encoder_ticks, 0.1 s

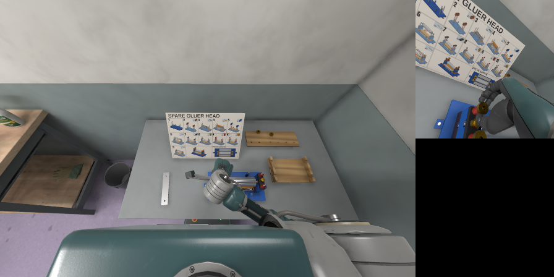R joints -5 26 -54 133 -24 -97 70, 305 -47 163, 0 1 -100, 96 -29 -1, 21, tips 15 28 124, 24 64 126, 6 64 125, -10 41 57, -22 42 51. Torso joints 890. Base. Head 0 60. Camera 117 -2 795, 51 0 -86, 0 -100 0
1994,2346,1439,3556,1774,946,2839,21,15,28,124,24,64,126,6,64,125,-10,41,57,-22,42,51,890,0,0,2048,2047,2726

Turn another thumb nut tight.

1992,2332,1438,3550,1753,925,2849,24,15,26,124,24,66,126,6,66,125,-10,41,56,-21,42,51,890,0,0,2048,2047,2726
